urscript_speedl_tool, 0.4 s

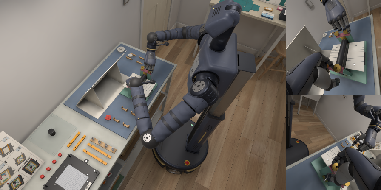R 98 1046 956, 0 100 0, -7 0 -100, 17, tips 15 24 125, 15 70 126, 6 43 74, -10 40 66, -22 40 59. L -15 1044 774, 0 100 0, 19 0 -98, 17, tips 14 -24 125, 15 -70 126, 6 -43 74, -10 -40 66, -22 -39 60. Base. Camera 1194, 3 82 57, 100 -4 0

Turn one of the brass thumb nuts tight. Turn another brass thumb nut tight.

speedl(in_tool([-0.038, 0.059, 0.001, 0.00, 0.00, 0.00]), a=5) # right
rq_move(211) # right
set_thumb([0.000, 0.000, 0.000]) # right
set_index([0.000, 0.000, 0.000]) # right
set_middle([0.000, 0.000, 0.000]) # right
set_ring([0.000, 0.000, 0.000]) # right
set_little([0.000, 0.000, 0.000]) # right
speedl(in_tool([0.038, -0.060, 0.001, 0.00, 0.00, 0.00]), a=5) # left
rq_move(211) # left
set_thumb([0.002, 0.002, 0.001]) # left
set_index([0.000, 0.002, -0.001]) # left
set_middle([0.000, 0.000, 0.000]) # left
set_ring([0.000, 0.000, 0.000]) # left
set_little([0.000, 0.000, 0.000]) # left
set_base([0.000, 0.000, 0.000])
